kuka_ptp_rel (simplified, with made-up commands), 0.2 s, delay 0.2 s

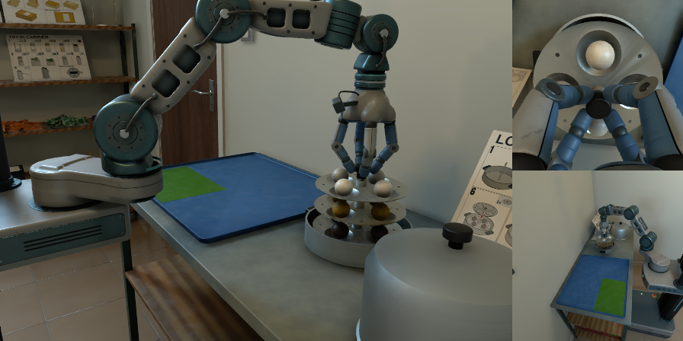R joints 54 -29 34 69 1 77 -79, 572 -338 1001, -1 0 -100, 61 79 0, 25, tips 0 -20 158, 22 0 157, 0 23 158, -22 0 157. Torso joints 582. Base. Camera -79 -905 1243, 54 79 -29, 83 -56 1

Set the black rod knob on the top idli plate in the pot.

PTP_REL {A1 -2.57, A2 3.58, A3 -1.14, A4 1.80, A5 -0.62, A6 -0.75, A7 21.84}
GRIP(9.6)
